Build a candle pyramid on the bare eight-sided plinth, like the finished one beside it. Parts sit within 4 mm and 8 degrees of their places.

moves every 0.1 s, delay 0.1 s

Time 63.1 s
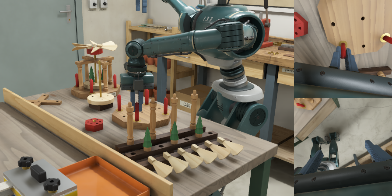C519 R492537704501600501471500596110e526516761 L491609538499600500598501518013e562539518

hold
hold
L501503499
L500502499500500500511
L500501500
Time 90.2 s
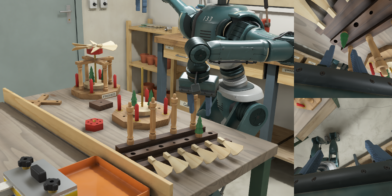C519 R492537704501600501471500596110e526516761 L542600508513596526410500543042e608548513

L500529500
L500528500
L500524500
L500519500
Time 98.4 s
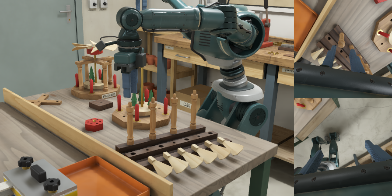C519 R492537704501600501471500596110e526516761 L488580493501600500536500593035e557528523

hold
L500500500500500501500
hold
hold
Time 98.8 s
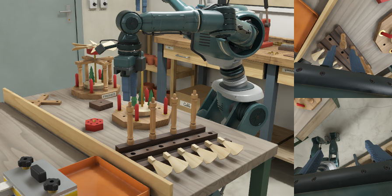C519 R492537704501600501471500596110e526516761 L488581493500600499536501593035e557529522

L499510501
L499520501
L500525500
L500524499
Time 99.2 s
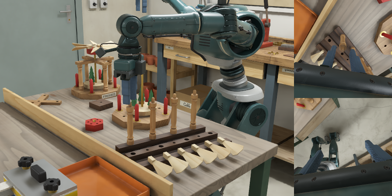C519 R492537704501600501471500596110e526516761 L488585493500600499536501593035e558530522

L500520500
L500515500
L500508500
L500503500500500500465
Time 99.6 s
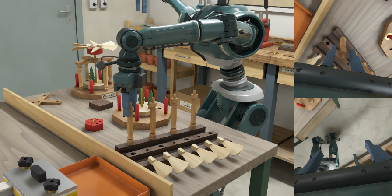C519 R492537704501600501471500596110e526516761 L488594493500600499536501593035e558534521

hold
hold
hold
hold
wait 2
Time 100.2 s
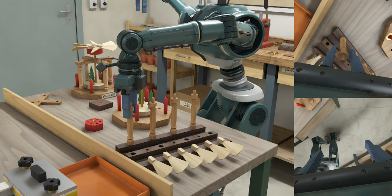C519 R492537704501600501471500596110e526516761 L488595493500600499536501593033e558534521

hold
hold
hold
L500498500
L500489500
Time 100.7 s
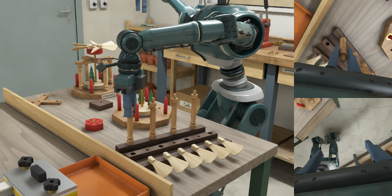C519 R492537704501600501471500596110e526516761 L488595493500600499536501593021e558534521

L500478501
L500467507
L500460515
L499464532e507478503
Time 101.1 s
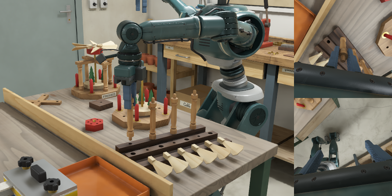C519 R492537704501600501471500596110e526516761 L488584495500600499536501593021e559529522

L498472549500499500500
L499479559
L499483562500499499500
L498485562501499499500
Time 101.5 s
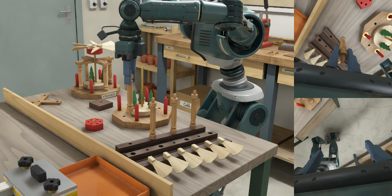C519 R492537704501600501471500596110e526516761 L487573513499600499535501594021e562522522

L498485562501499500500
L498485562e492484512
R500500500 L498485562500499500500e489482516
L498487562e486484518
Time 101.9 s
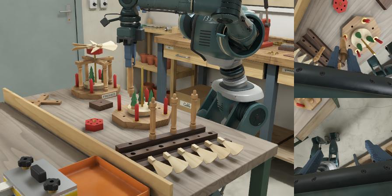C519 R492537704501600501471500596110e526516761 L485567540499600499534501594021e560517526

L498490562501499500500e484486519
L499504558501498500500e482491518
L499521552e481498515
L499540537e483507508
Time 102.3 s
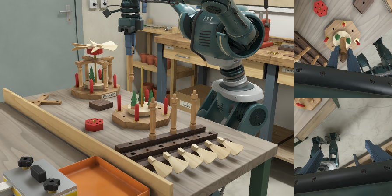C519 R492537704501600501471500596110e526516761 L484564566499600499532501595021e553511534

L499550520
L499546507
L500533502
L500520500
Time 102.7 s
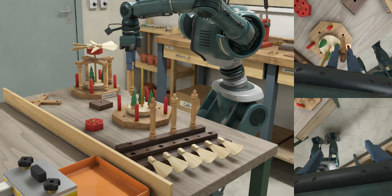C519 R492537704501600501471500596110e526516761 L484582577499600500532500595021e546515536

L500510499
L500504499
hold
L500500500
